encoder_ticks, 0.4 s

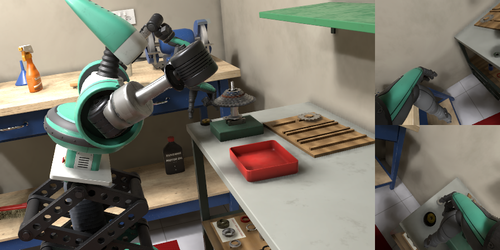R joints 142 31 -101 130 77 -71 84, 441 27 871, 0 0 -100, 94 34 1, 71, tips 15 -12 123, 15 105 124, 6 43 75, -10 40 66, -21 39 59. L joints 83 83 -22 129 88 -97 42, 453 298 985, 0 -1 -100, -100 0 0, 96, tips 15 12 123, 21 -106 124, 4 -106 125, -13 -107 122, -28 -104 102. Torso joints 91. Base. Camera 109 -1364 1315, 18 93 -32, 97 -22 -12
3662,2404,902,3522,2922,1244,3004,71,15,-12,123,15,105,124,6,43,75,-10,40,66,-21,39,59,2996,2992,1800,3518,3048,944,2529,96,15,12,123,21,-106,124,4,-106,125,-13,-107,122,-28,-104,102,91,0,0,2048

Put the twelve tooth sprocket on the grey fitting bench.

3718,2433,979,3463,3063,1230,2850,42,15,10,114,15,88,122,6,43,75,-10,40,66,-21,39,60,2995,2991,1800,3518,3048,944,2529,96,15,12,123,21,-106,124,4,-106,125,-13,-107,122,-28,-104,102,91,0,0,2048
